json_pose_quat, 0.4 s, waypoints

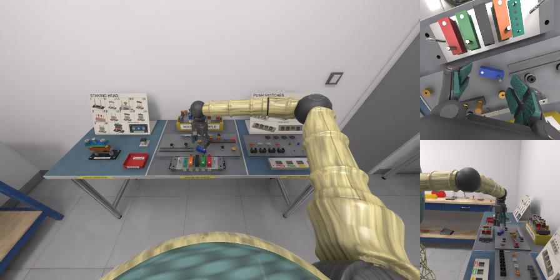R 769 -64 90, 0 0 -100, 68 74 0, 79. Head -10 42. Camera 133 -14 683, 73 -13 -67, -17 -99 0
{"arm": {"position": [0.769, -0.064, 0.090], "rotation": [0.000, 0.364, 0.932, 0.000], "gripper": 0.079}, "head": [-0.170, 0.733]}

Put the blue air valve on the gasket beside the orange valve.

{"arm": {"position": [0.776, -0.063, 0.037], "rotation": [0.004, 0.334, 0.942, 0.000]}}
